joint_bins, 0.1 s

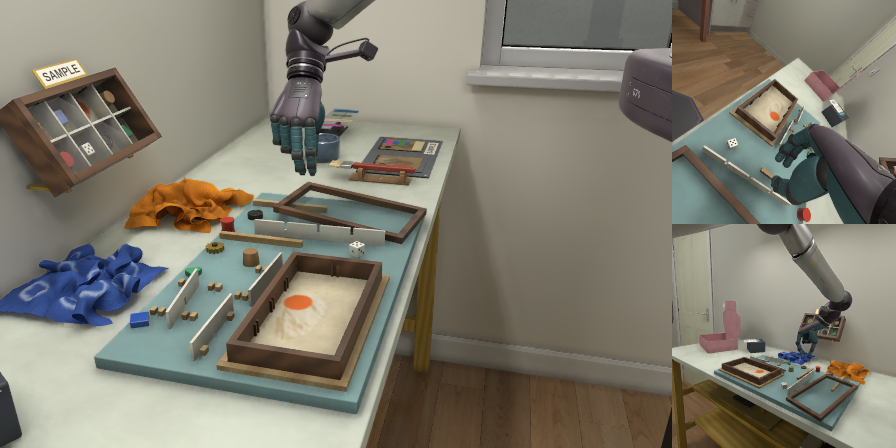R joints 51 75 9 50 23 76 -128, 507 -346 976, -2 0 -100, 33 95 0, 18, tips 15 30 125, 23 63 125, 7 63 125, -10 41 66, -22 39 60. Torso joints 878. Base. Camera 603 631 1309, -13 -90 -41, -99 14 -1

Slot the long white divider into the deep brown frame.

128 130 128 127 128 128 128 49 128 128 128 128 128 128 128 128 128 128 128 128 128 128 128 128 128 128 128
